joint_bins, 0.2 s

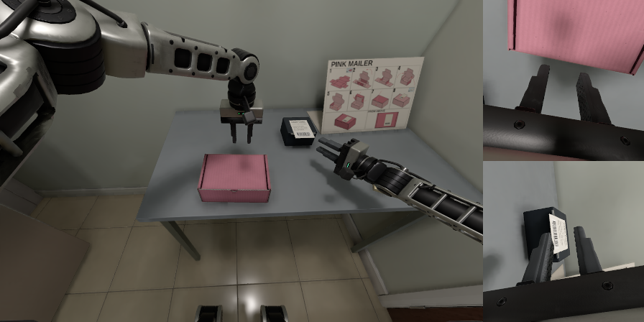R joints 18 63 -44 96 18 11 130, 532 -268 122, 83 54 -17, 15 9 98, 26. L joints 104 1 -121 63 118 -70 52, 521 0 161, 0 0 -100, 3 100 0, 34. Torso joints 462. Base. Head 0 49. Camera 118 0 513, 66 0 -75, 0 -100 0

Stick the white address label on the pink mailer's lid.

160 107 102 81 109 153 145 60 128 127 128 126 128 127 129 79 128 128 128 128 128 128
